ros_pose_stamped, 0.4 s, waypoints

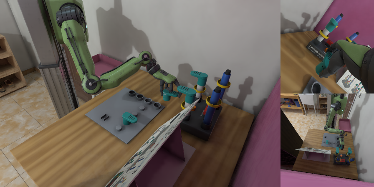R 521 -457 103, 14 -27 -95, 73 -62 28, 78, tips 15 0 125, 24 92 126, 6 94 125, -10 43 56. Base. Camera 213 -1128 662, 17 77 -61, 98 -21 0
pose: {position: {x: 0.5213, y: -0.4568, z: 0.1033}, orientation: {x: 0.899, y: 0.410, z: 0.010, w: 0.154}}
gripper: {position: 0.0784}
thumb: {thumb_x: 0.0151, thumb_y: -0.0005, thumb_z: 0.1248}
index: {index_x: 0.0238, index_y: 0.0916, index_z: 0.1261}
middle: {middle_x: 0.0061, middle_y: 0.0942, middle_z: 0.1254}
ring: {ring_x: -0.0099, ring_y: 0.0430, ring_z: 0.0556}
base: {forward: 0.0000, left: 0.0000, turn_left: 0.000}

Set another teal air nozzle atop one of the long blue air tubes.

pose: {position: {x: 0.5834, y: -0.5307, z: 0.2086}, orientation: {x: 0.926, y: 0.345, z: 0.000, w: 0.154}}
gripper: {position: 0.0632}
thumb: {thumb_x: 0.0155, thumb_y: 0.0196, thumb_z: 0.1254}
index: {index_x: 0.0222, index_y: 0.0825, index_z: 0.1268}
middle: {middle_x: 0.0061, middle_y: 0.0828, middle_z: 0.1244}
ring: {ring_x: -0.0099, ring_y: 0.0426, ring_z: 0.0559}
